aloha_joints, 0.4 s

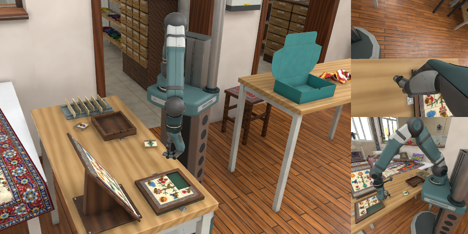R joints -37 33 109 38 -73, 431 247 71, 21 -56 -80, -27 76 -60, 0, tips 51 50 116, 20 42 117, 5 41 112. Torso joints 630. Base. Camera 1399 936 864, -74 -49 -46, -58 82 5
[-0.650, 0.569, 1.894, 0.666, -1.269, 0.00, 0.051, 0.050, 0.116, 0.020, 0.042, 0.117, 0.005, 0.041, 0.112, 0.630, 0.000, 0.000, 0.000]

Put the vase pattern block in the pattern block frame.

[-0.556, 0.384, 2.255, 0.500, -1.558, 0.00, 0.051, 0.050, 0.116, 0.020, 0.043, 0.118, 0.005, 0.041, 0.112, 0.630, 0.000, 0.000, 0.000]
